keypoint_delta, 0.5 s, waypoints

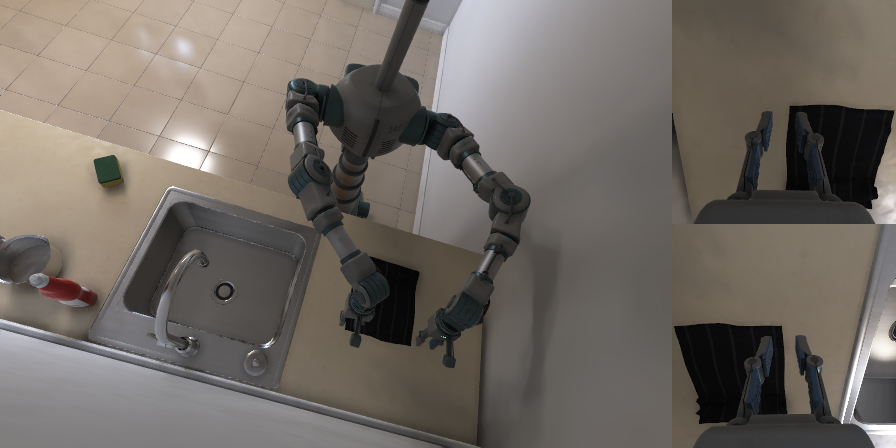R 210 984 148, -3 98 -20, -98 1 18, 30. L 435 983 97, -5 97 -25, -98 0 20, 30. Base. Camera 1076, 16 90 41, 99 -17 0

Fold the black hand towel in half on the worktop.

R503553503498497489498497490 L487558511499498491499498490
